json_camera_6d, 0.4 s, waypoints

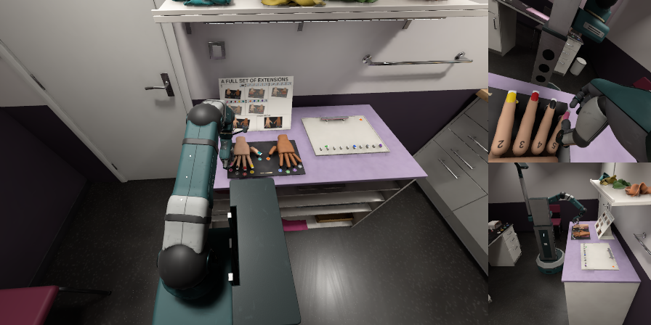R -65 12 926, 21 67 72, -36 73 -58, 17, tips 16 24 106, 17 68 108, 6 43 71. Base. Head -94 52. Camera 781, 0 -62 -78
{"arm": {"position": [-0.065, 0.012, 0.926], "rotation": [0.910, 0.140, -0.391, -0.361, 0.733, -0.577], "gripper": 0.017, "thumb": [0.016, 0.024, 0.106], "index": [0.017, 0.068, 0.108], "middle": [0.006, 0.043, 0.071]}, "base": [0.000, 0.000, 0.000], "head": [-1.637, 0.901]}

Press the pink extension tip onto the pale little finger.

{"arm": {"position": [-0.065, 0.010, 0.924], "rotation": [0.910, 0.140, -0.391, -0.361, 0.733, -0.577], "gripper": 0.017, "thumb": [0.016, 0.024, 0.106], "index": [0.017, 0.069, 0.107], "middle": [0.006, 0.043, 0.074]}, "base": [0.000, 0.000, 0.000], "head": [-1.636, 0.901]}
